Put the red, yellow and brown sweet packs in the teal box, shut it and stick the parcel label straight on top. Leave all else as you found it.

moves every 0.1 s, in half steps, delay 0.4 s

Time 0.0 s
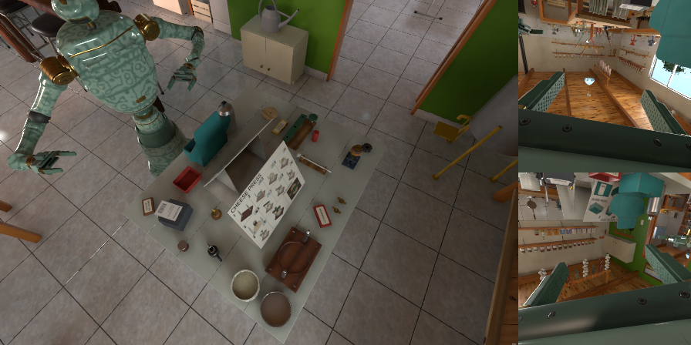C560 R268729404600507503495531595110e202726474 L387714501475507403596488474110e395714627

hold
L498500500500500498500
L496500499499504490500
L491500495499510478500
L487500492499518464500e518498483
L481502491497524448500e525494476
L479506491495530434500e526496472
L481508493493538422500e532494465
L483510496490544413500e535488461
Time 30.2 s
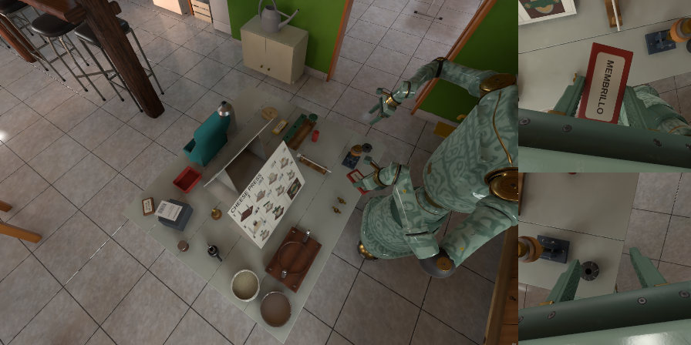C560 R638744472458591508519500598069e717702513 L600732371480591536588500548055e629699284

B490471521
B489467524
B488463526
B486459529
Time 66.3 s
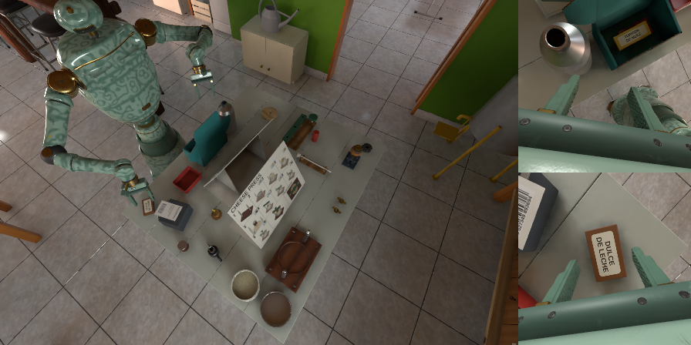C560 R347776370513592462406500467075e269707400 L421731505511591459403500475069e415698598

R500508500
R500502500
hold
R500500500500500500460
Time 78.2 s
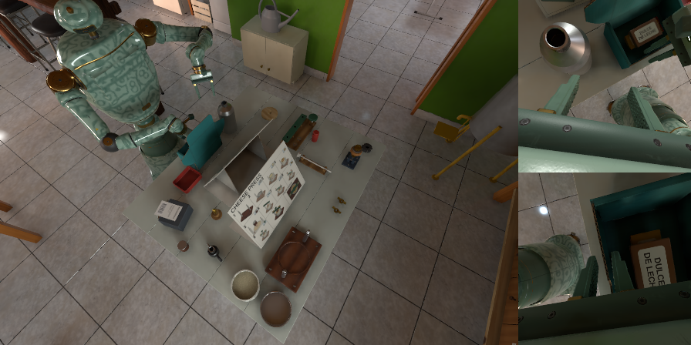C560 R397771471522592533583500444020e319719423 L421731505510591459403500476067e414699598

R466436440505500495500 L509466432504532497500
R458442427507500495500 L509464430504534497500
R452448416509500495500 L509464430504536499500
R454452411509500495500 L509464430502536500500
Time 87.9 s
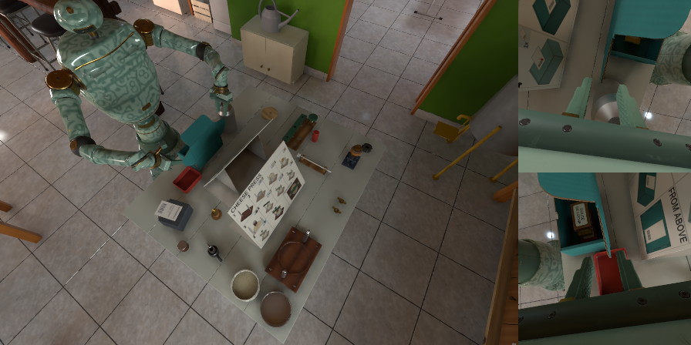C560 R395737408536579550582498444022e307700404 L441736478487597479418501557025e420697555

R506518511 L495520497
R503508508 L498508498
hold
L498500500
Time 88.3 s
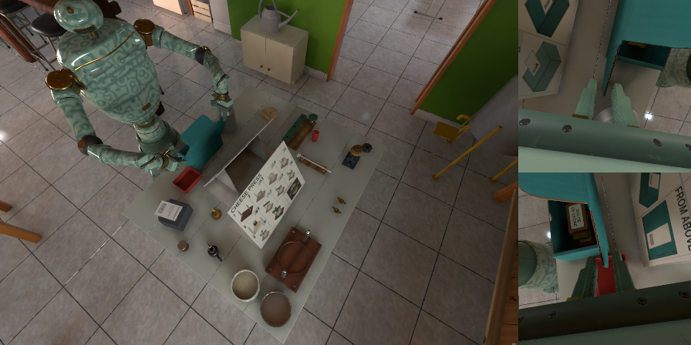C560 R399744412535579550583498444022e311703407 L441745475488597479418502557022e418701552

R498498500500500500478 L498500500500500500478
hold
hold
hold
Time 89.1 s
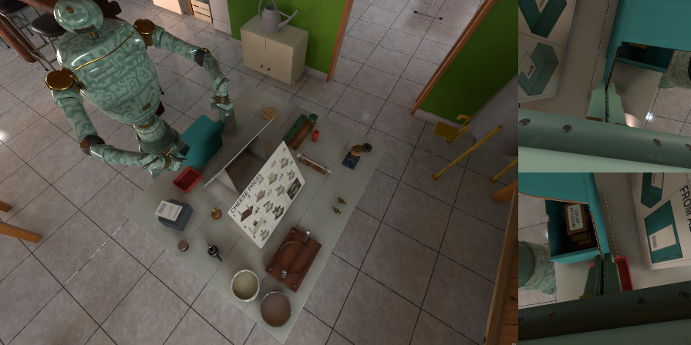C560 R400746414535579550583498444002e312704408 L440748474488597479418502557002e417702552

R489500510500530500500 L487498506498470500500
R487500512500536500500 L485498506498466500500
R487500512502536502500 L484498504498464500500
R490500514502538502500 L482498504498462502500
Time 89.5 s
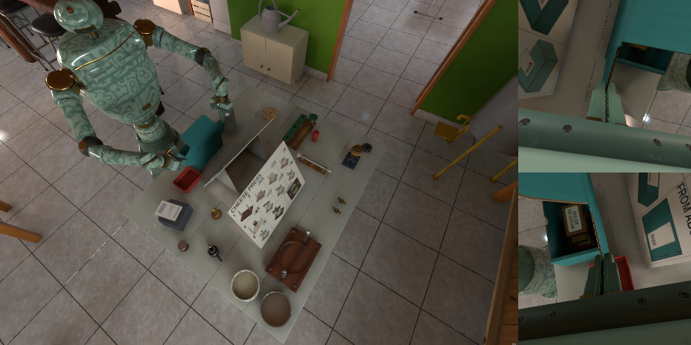C560 R400746414539579548579498439002e309705407 L440748475489597479414501551002e417703552

R490500514502538502500 L482498504498462502500
R490498515502538502500 L482498502496462501500
R492500515500536502500 L484498502494462501500
R494500515502536502500 L484498500490464501500
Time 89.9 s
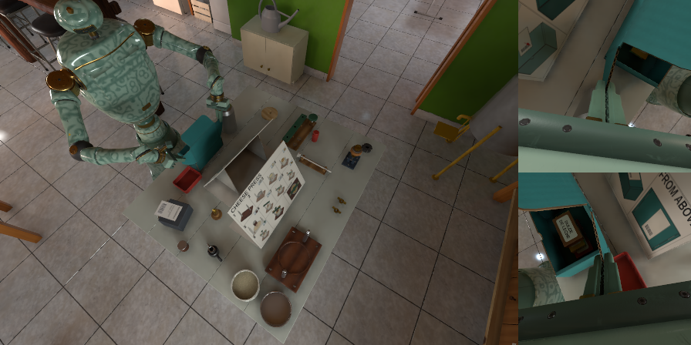C560 R398746416551578536560497420002e299708404 L437748476495597476404502528002e418704558

R494500515502538502500 L484498498486466500500
R494500515503538504500 L485498496482464498500
R494502515503538504500 L485498496482466498500
R496502517503538504500 L485498496479466497500
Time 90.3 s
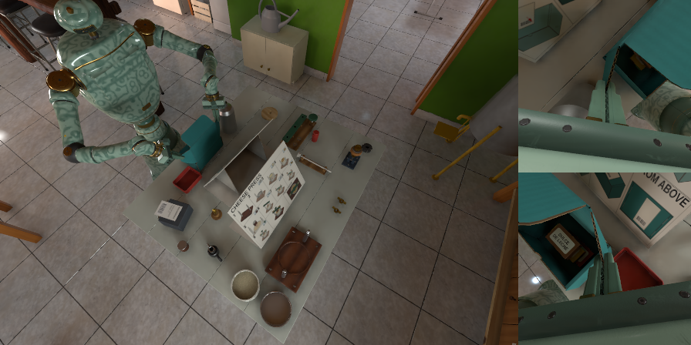C560 R397746419560578520535497406002e292709402 L433748476502596474400502500002e418704561

R498502516503538504500 L487498496479466495500
R498502516503538504500 L487498494479466493500e486526518
R496504517502538502500 L487498494479466493500e486528514
R496504517502538500500 L487498494481468491500
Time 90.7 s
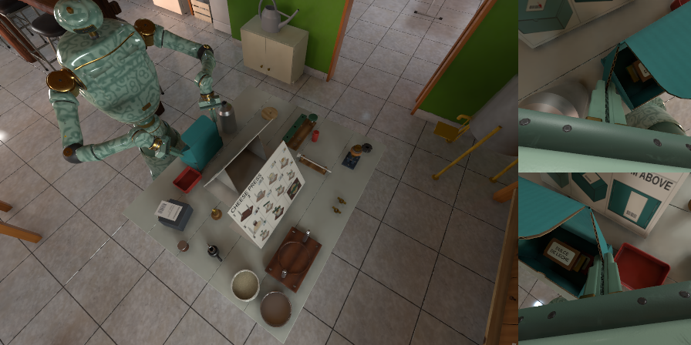C560 R396746422564577505511497401002e290710403 L431748476510594467403502477002e418706565

R498504516500538498500 L489498493480468489500
R498504516499538496500 L489500493478468487500
R496508517499536494500e526524527 L489500495480468485500
R494510517496534488500e518528528 L487500496479468483500
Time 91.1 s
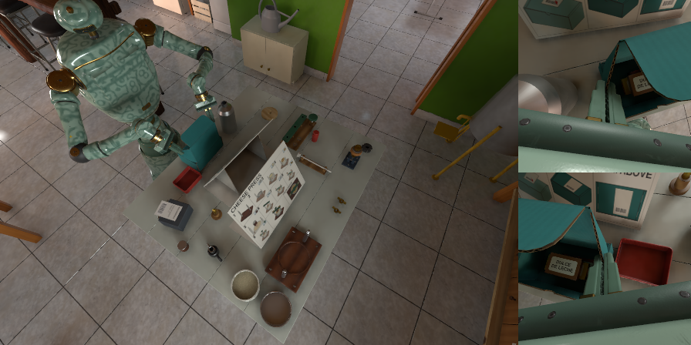C560 R396746426564575485480498402002e293714405 L427748474525588460413502451002e415711568

R492514515494530485500 L487500496479470481500
R488518516491524479500 L488504498479472481500
R484522514487518476500 L486506502477474479500
R482526513484512474500 L485510506477478477500
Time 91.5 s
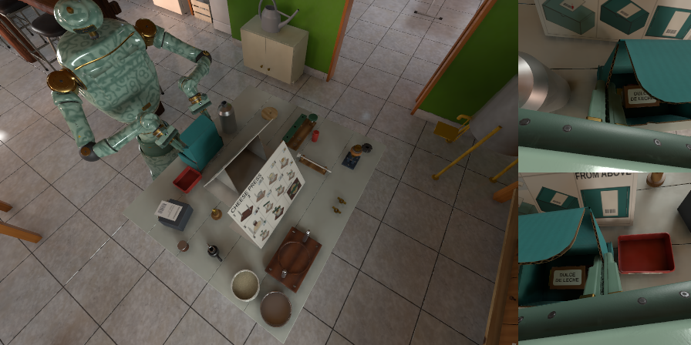C560 R396747429563571467454499411002e298720411 L424748473542580457427502432002e412716568

R481528509480508470500 L483514508476482475500
R481532507478504471500e471520512 L483518510476488473500
R482532504478504471500e475518511 L484522512478492473500
R482532504480504472500e482520517 L486524514478496473500
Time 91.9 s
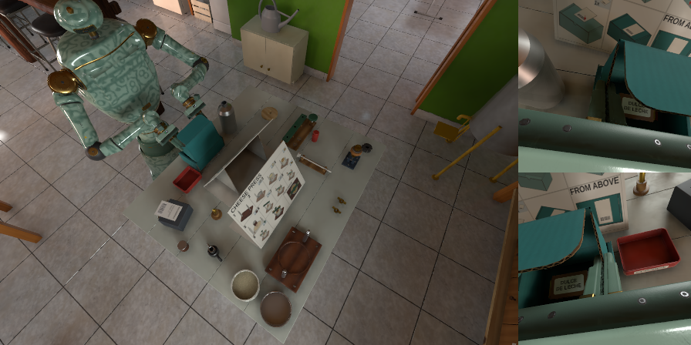C560 R394750433568555452442502419002e298727417 L421750472561566456441501419002e407724566

R484532502480504474500 L488524514478498473500
R488526502485504480500 L490526514480498470500e484516512
R492518499492504487500 L491524511480498472500
R495512497 L495518509483498478500
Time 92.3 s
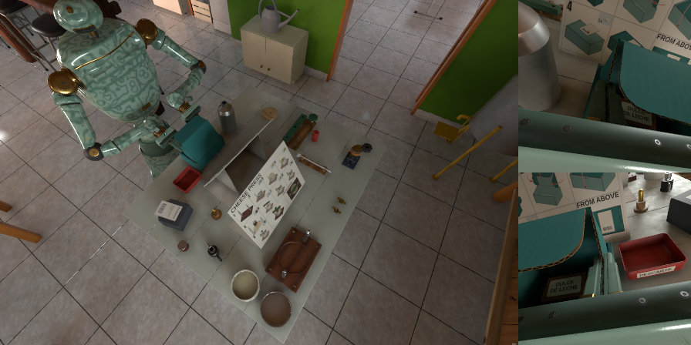C560 R391755435578531445441503419002e292732420 L417754474576543451447498415002e401731569

R495506497502504502500 L497512506488498484500
hold
R497502494504502501500 L501504506497498494500
R499502494
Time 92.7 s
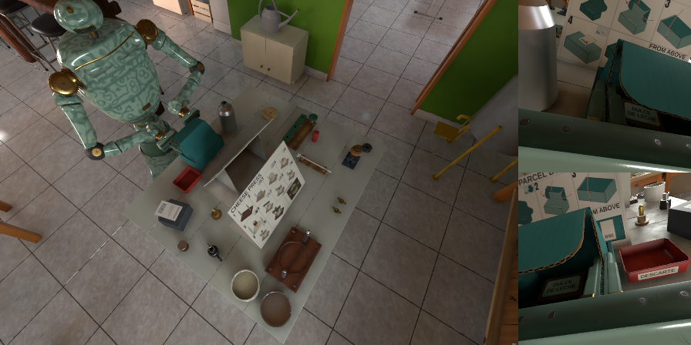C560 R389759436581513443442503419002e290735423 L415760475582521446446497416002e397734571

hold
L501502506498496498514
hold
L497502508
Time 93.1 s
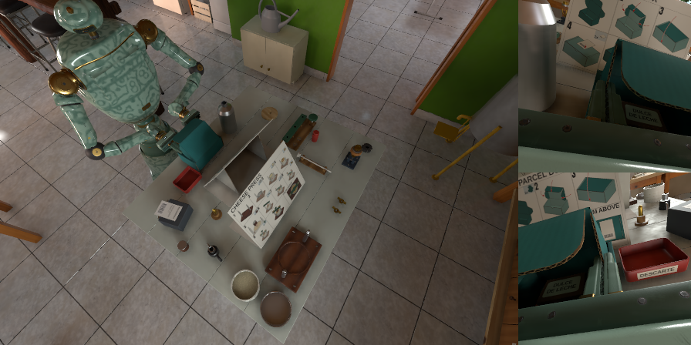C560 R389759437581512442442503419002e290736423 L414760476582515445445497416002e396736572

L482500515
L469498524502502500500
L473496540508508501500e507488539
L487496550516512502500e525470551
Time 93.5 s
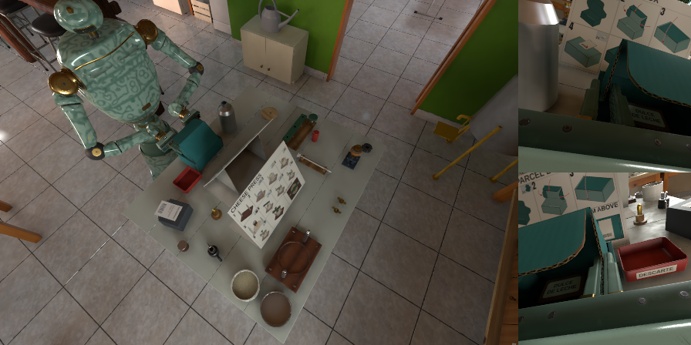C560 R389759436580514442441503419002e290736423 L414761476583515446446497416016e396736572

L506492544522518501500
L518490532527522502500
L521488517531524502500
L515486506531524504500
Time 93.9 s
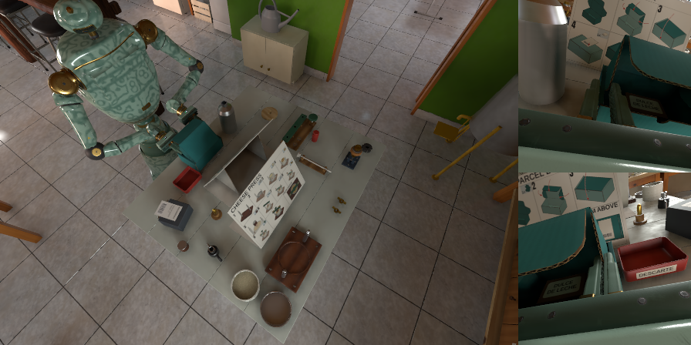C560 R389759436580514442441503419002e290736423 L410760482582516445444498417016e395736577

L510486499531524504500
L508486499531524504500
L508486499531524504500
L508486499531524504500e533440504
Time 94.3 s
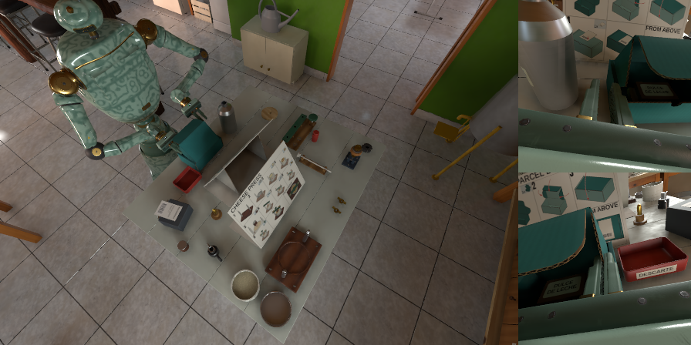C560 R389760436580514442441503419002e290736423 L413758489571530436431514429016e404725587

L508484499531524504500
L506480497531524504500
L503472495531524504500
L503464494531524504500
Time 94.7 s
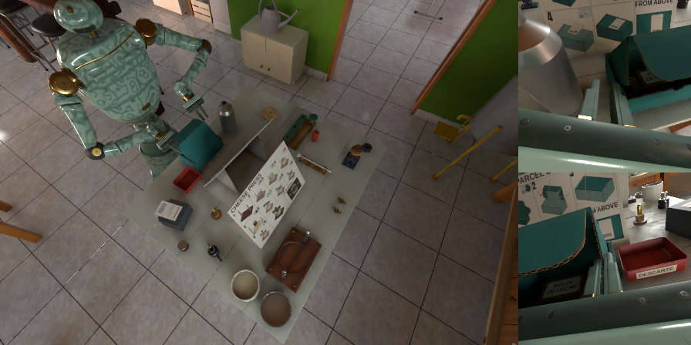C560 R389760436580513442441503419002e290736423 L414756489560545434420525445016e411713590

L503458492531524504500
L502456488531524504500
L500456486531524504500
L496458486531524504540
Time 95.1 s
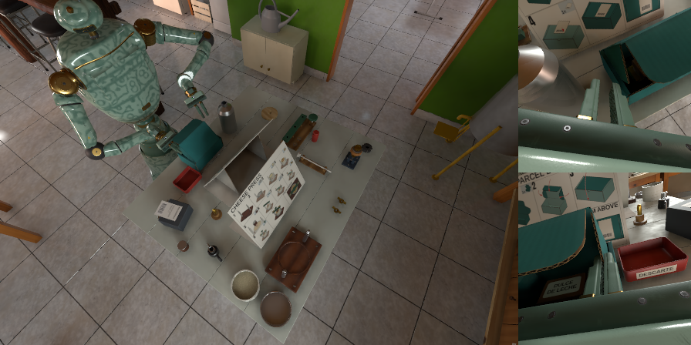C560 R389760436580513442441503419002e290736423 L416751488545563437411534470016e417701589

L489464479531524504540e515440449
L482476468531524504535
L474488459531524504500
L467496452531524504500
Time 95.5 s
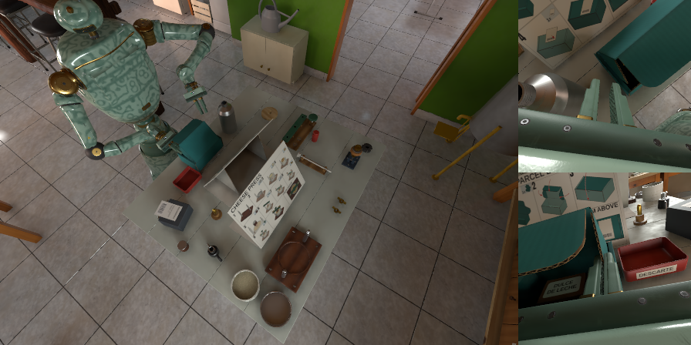C560 R389760436580513442441503419002e290736423 L416741486533577446407536495016e421688585

L465498448531524504500
L462498447531522504500
L459502437531522504500
L454508430529522502500
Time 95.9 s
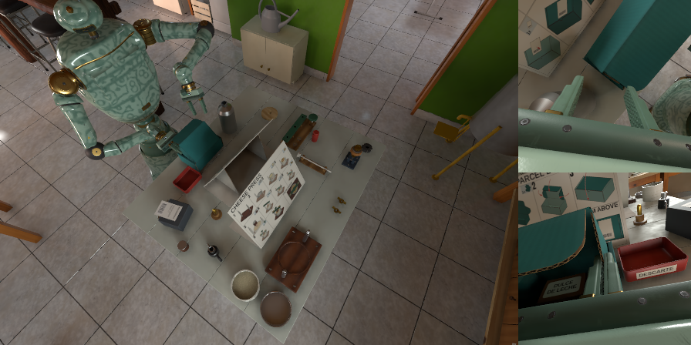C560 R389760436580513442441503419002e290735423 L412737479523589459408533520060e424678572

L449512422525520503500
L451518420523518503500
L459526433516514502500
L469532452510510501500
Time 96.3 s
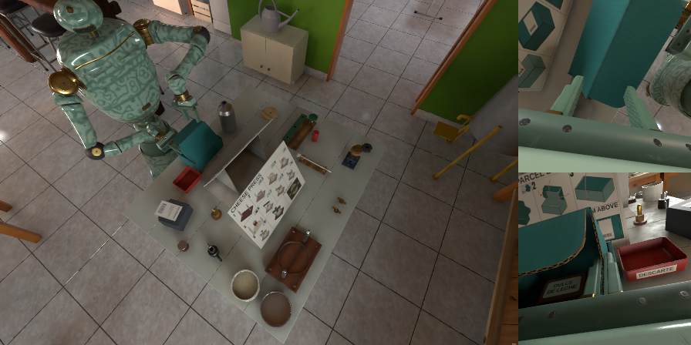C560 R389760436580513442441503419002e290736423 L405737468516596475411525539060e421672549

R500500500 L484530474
R500500500502500502514 L494522489
R498500500 L500512498
R494500503
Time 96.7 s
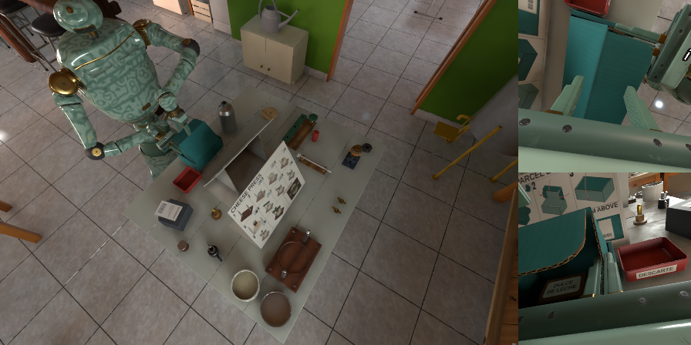C560 R389760436580513442441503419002e290736423 L394742451511599491418514555060e411674526

R479500511 L500500500
R462500517502500502500
R448496507505498507500
R444492487508496515500e454476462
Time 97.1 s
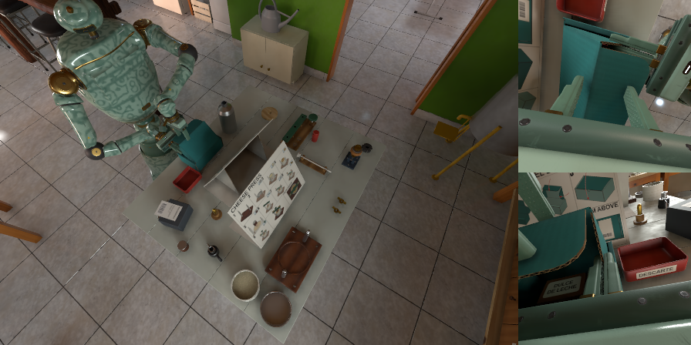C560 R389759436580514442441503419002e290735423 L392746449511599492419514556060e408677521

R457490464511492523500
R477490449514488528484
R499488452516488530500
R513486462516488532500
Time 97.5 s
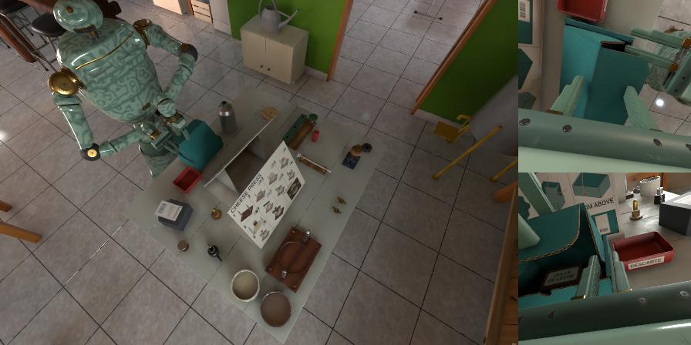C560 R380759438580519443442503419016e284736422 L392746449511599492419514556059e408677522

R522486469516486532500e518440457
R523488473516486532500e525440462
R525486472516488532500
R525486472516488532500
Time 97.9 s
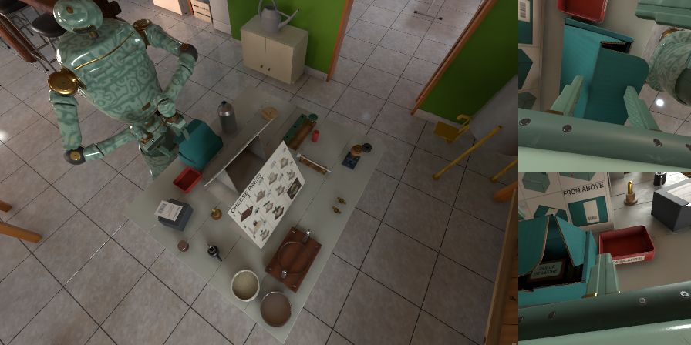C560 R376757428578541453448500414000e277725411 L392746449511599492419514556060e408677522

R527488476520488530500
R534492479524488527500
R542496484529492520500
R546500486534494516500
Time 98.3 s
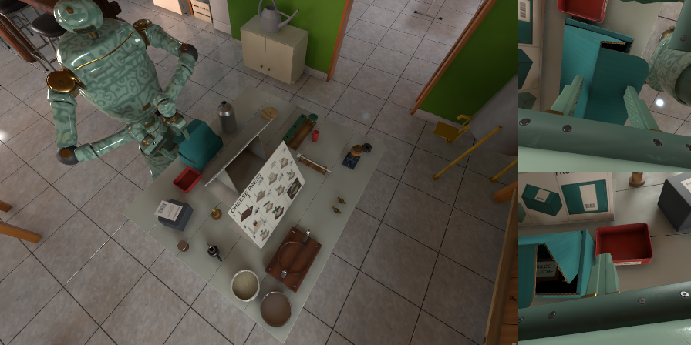C560 R381755422570563466457499410000e281713403 L392746449511599492418514556059e408677522

R551502487536494513500
R553502489536496511500
R554504493538496511500
R552506495538496511500
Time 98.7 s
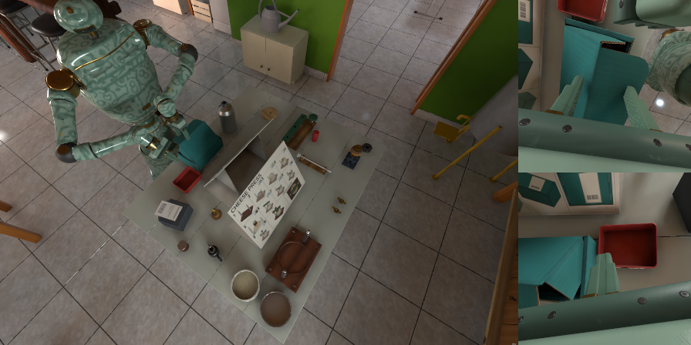C560 R388754418560578482463507407000e288704399 L392746449511599492419514556060e408677522

R551512503536496511500
R548522514536494511500
R547528520534496510500
R544534524530496510500
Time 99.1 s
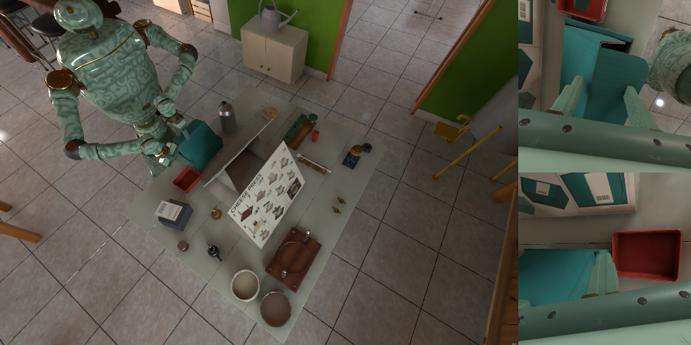C560 R399755415553585506465528411000e299701401 L392746449511599492419514556060e408677522

R534542528523498507500
R522546527515500504500
R511540521
R504530514
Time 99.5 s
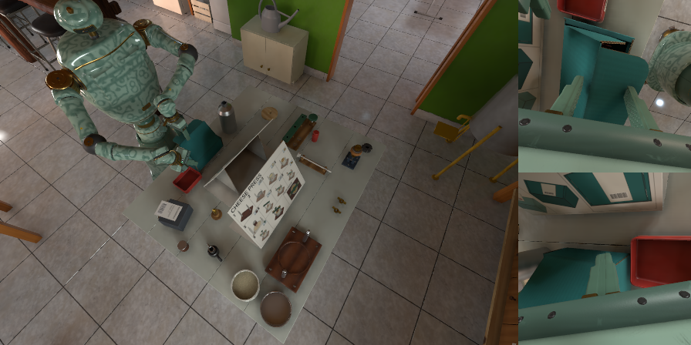C560 R410759417545584531465548420000e314704409 L392746449511599492418514556060e408677522

R501516506500500500500
hold
hold
hold
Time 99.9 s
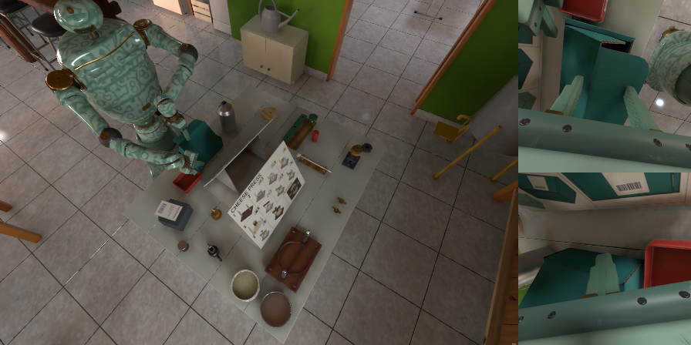C560 R416768423541581542464557426000e325707421 L392746449511599492419514556059e408677522

R494500501 L500504500
R493502505 L500508500
R489502508 L500512500
R489502508 L502514498500500498497
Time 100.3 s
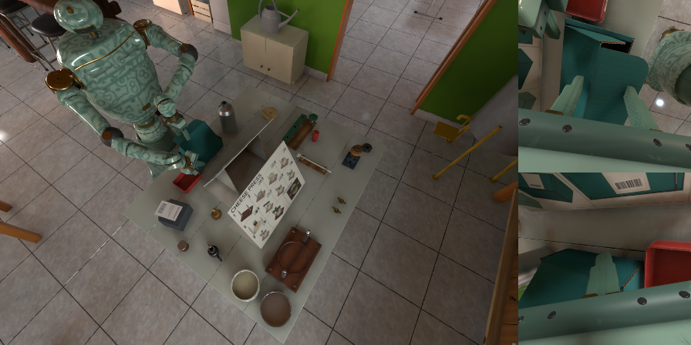C560 R416770423541581542464557426000e326708422 L392746449511599492419514556059e408677522

R489502506 L506516497497500492500
R491502507 L507516495492500487493
L507516495490500485500
L507514495488500485500
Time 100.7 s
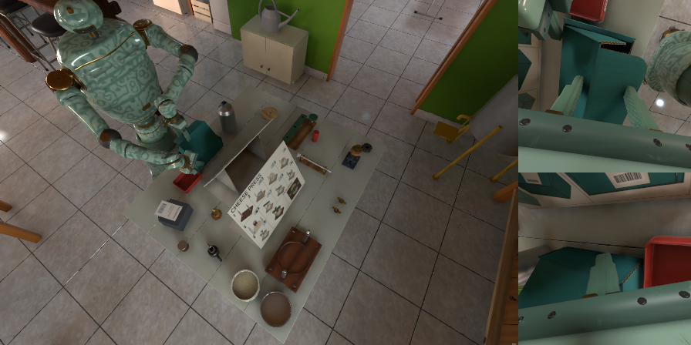C560 R414770424541581542464557426000e324709420 L393748449511599492419514556060e408678522

L508514497488500484500
L508512497490500483493
L509512495492500485500
L509512495492500487500
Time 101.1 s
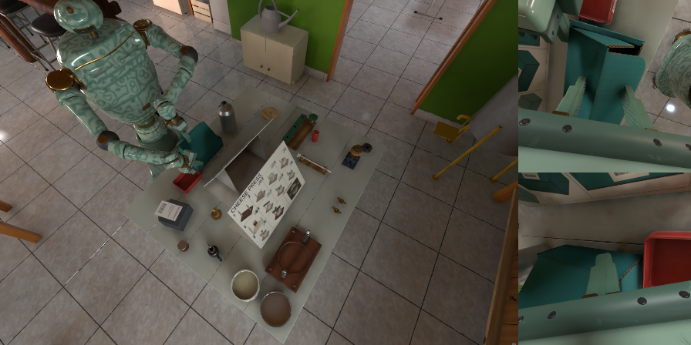C560 R413771425541581542464557426000e322710419 L394751447520597486420524555051e408680521

L508514497492500489500
L504518499493500491500
L500524502495498493500
L497530505499498496505
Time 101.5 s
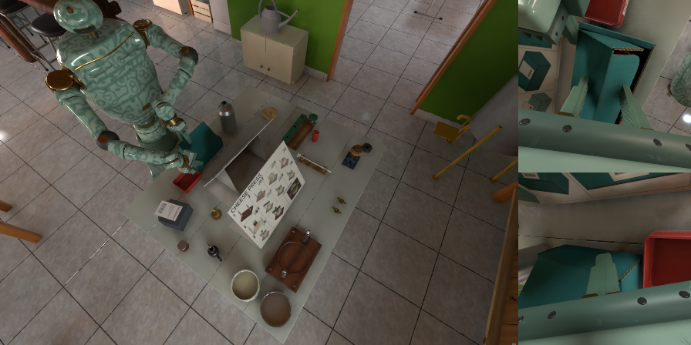C560 R413771425541581542464557426000e322710419 L396754446530593479424537553045e408681522

L493530505
L493526507500500502500
L489520508503500506500
L487514510505500509519
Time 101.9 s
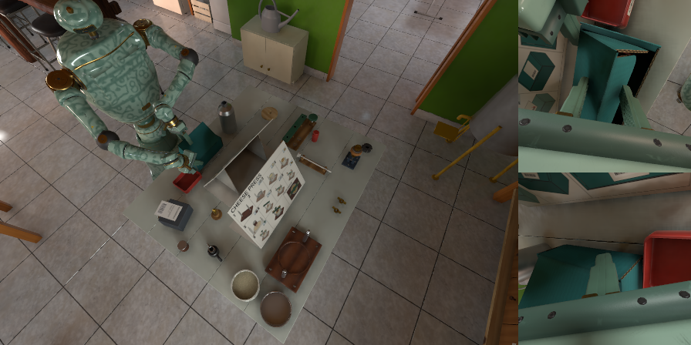C560 R413771425541581542464557426000e322710419 L396757446536590475426544551045e408683522

L485506512505500509500
L485498512505500509500
L482504513505500507500
L483514510505498505500
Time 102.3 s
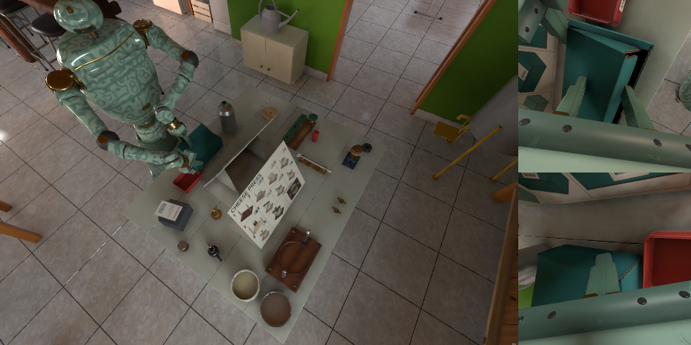C560 R413771425541581542464557426000e322710419 L394762448534591476425542552066e407686521

L485530510
L489538508
L493538505
L496532503
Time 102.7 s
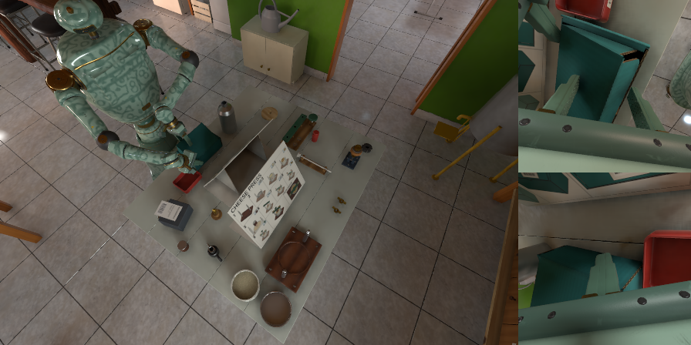C560 R413771425541581542464557426000e322710419 L391762450530593479424536553070e407686522

L498522502
L498514502500500502500
hold
hold
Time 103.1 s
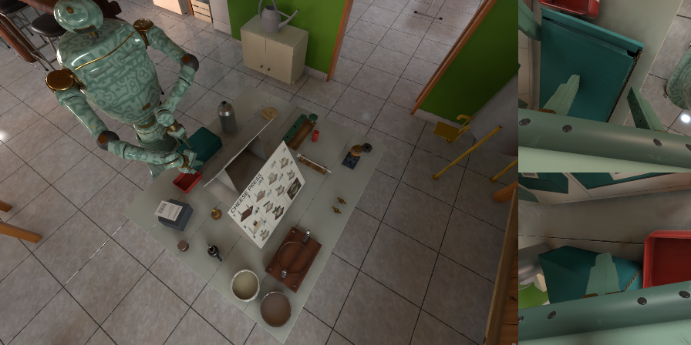C560 R413771425541581542464557426000e322710419 L389770451529594480423535553070e406690521

R499488494 L498492502
R498476488 L498478502
R493456479 L503456508498498502500e513464508
R486440472498500500500 L506442517497494505500
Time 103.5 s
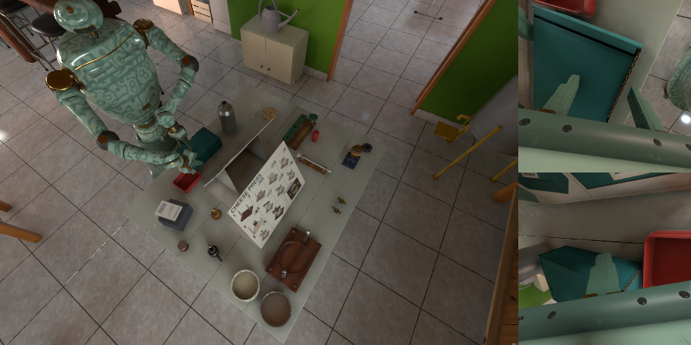C560 R413771425541581542464557426000e322710419 L389772451529594480423535553070e406692521

R477432467494498499500e472464457 L516436530495488507500
R471438464490494499530 L524440545493482509500
R469456464482490500500 L532448560490478514500
R469472466476488499500 L538456570486474516500
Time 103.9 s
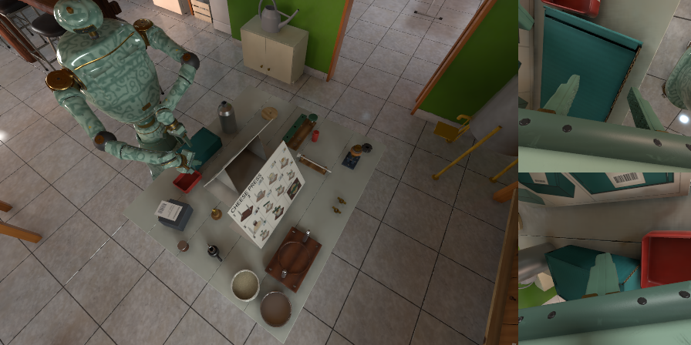C560 R412764422541581542464557426000e320708416 L389765452528594480422535552070e407688522

R472486470469486498500 L540460573486470516500
R472494470465484497500 L540460573486470518500
R472498470465482497500 L542460573486470518500
R472498470466482499500 L542462575486470516500
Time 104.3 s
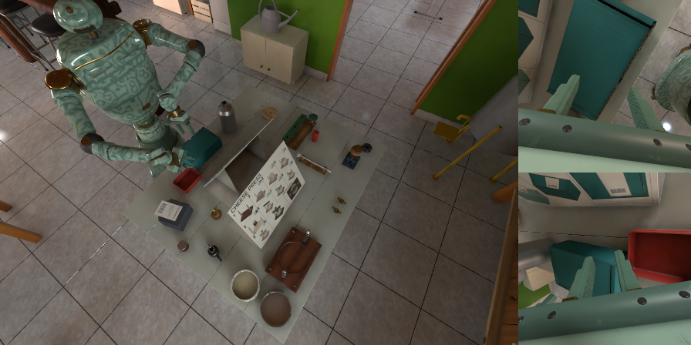C560 R406753414540585535468548418030e314701408 L395754463523594477413531538070e415680534

R472498470466484499500 L542462575486470516500
R472498470465484497500 L541462575486470518500
R471496468465484497500 L542462575486470518500
R472496470464484499500 L542460573486470516500
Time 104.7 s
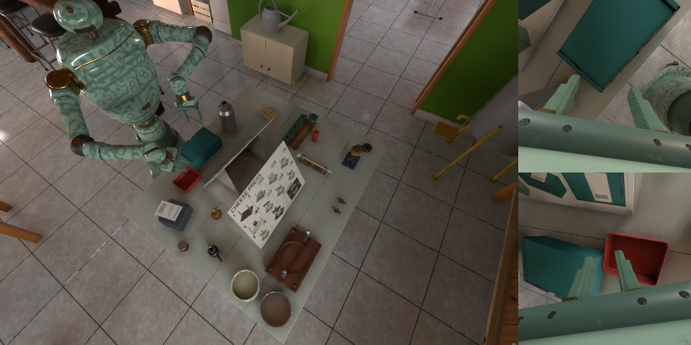C560 R400752407538591517479527406030e307698403 L404745478517594471404522515070e423676556

R474496469464484499500 L539464565488472514500
R474496469465484497500 L532472554489478512500
R473496467465482497500 L523480539491484509500
R474494469466484499500 L513486524495490507500
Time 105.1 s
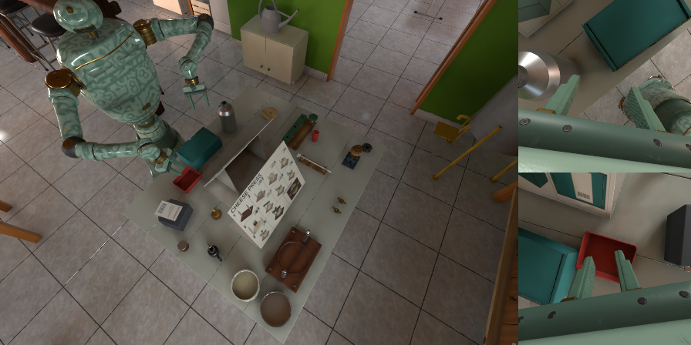C560 R394751400539592497491501400030e301696400 L414737494512593464401510492070e423674581

R474494469466484499500 L506492511
R474494469463484497500
R474494469463484497500
R474492469465484497500
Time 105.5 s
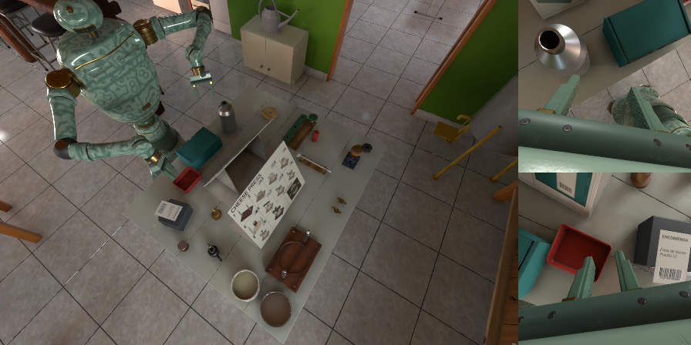C560 R388750394542588478503475403030e294695398 L420732504510591459403501476070e418673598

R474494469466484499500e465496493
R474492471464484499500e467496494
R474492471463484497500
R474492471465484497500
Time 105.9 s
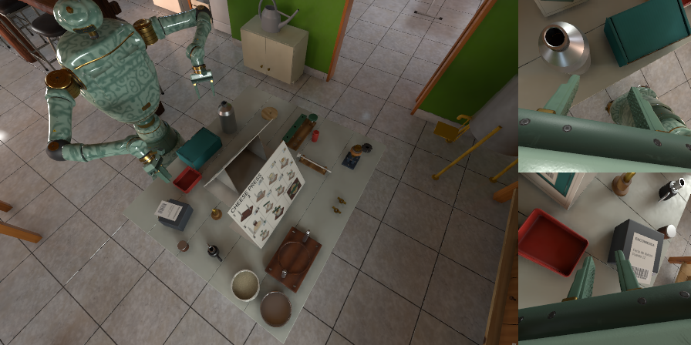C560 R384749388547580463512453413030e287695396 L420731505510591459403500475070e417673600

R474492471465484497500
R474490471465484497500
R476490473463482497500
R476492473463482497500
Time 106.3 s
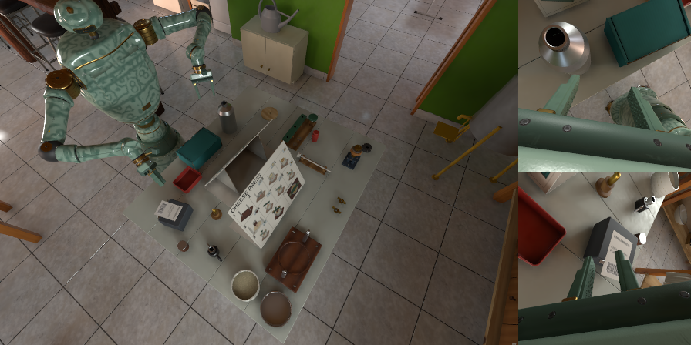C560 R377748381554566448522429433030e279695395 L421731505510591459403500475070e417673600

R474490473463484497500
R474490473465484497500
R477492477469486498500
R481494482473488498500
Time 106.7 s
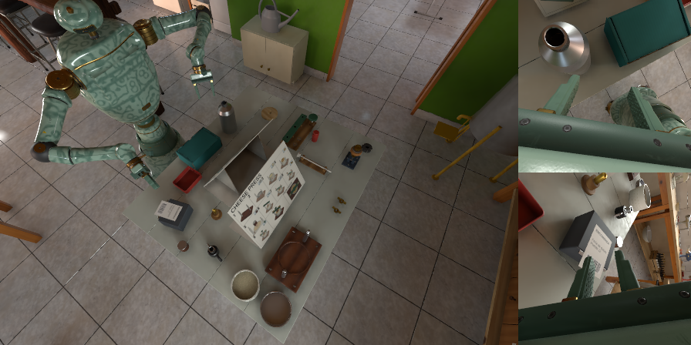C560 R372746375562550440528414457030e271696395 L420731505510591459403500475070e417673600

R486492488479492497500
R491496493488494498500
R495498495
hold
